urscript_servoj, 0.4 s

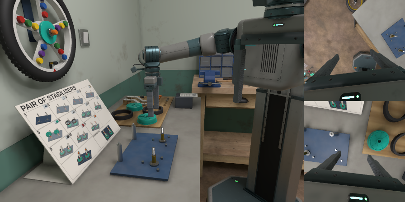R joints 73 51 -74 121 82 -97 111, 518 -259 119, 1 0 -100, -70 -72 -1, 108. L joints 107 52 -89 107 104 -100 71, 562 300 304, 0 0 -100, 26 -97 0, 128. Torso joints 679. Base. Camera 978 519 442, -48 -83 -29, -86 51 -4
servoj([1.2768, 0.8963, -1.2877, 2.1041, 1.4306, -1.6999, 1.9437]) # right
rq_move(40) # right
servoj([1.8640, 0.9063, -1.5602, 1.8669, 1.8112, -1.7454, 1.2428]) # left
rq_move(0) # left
set_torso([0.679])
set_base([0.000, 0.000, 0.0000])

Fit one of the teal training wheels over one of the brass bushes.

servoj([1.2163, 1.1691, -1.2756, 2.1190, 1.4371, -1.6124, 1.6982]) # right
rq_move(19) # right
servoj([1.8639, 0.9053, -1.5606, 1.8651, 1.8107, -1.7461, 1.2419]) # left
set_base([0.000, 0.000, -0.0003])
